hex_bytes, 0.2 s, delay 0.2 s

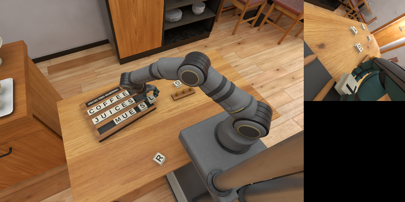R -1 743 506, 12 98 -17, 82 0 57, 35, tips 13 14 105, 20 62 105, 5 62 105. Base. Camera 794, 0 84 55, 100 0 0

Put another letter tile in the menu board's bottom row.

80E7F383F800800800BF3800800800800800800800800800800800800
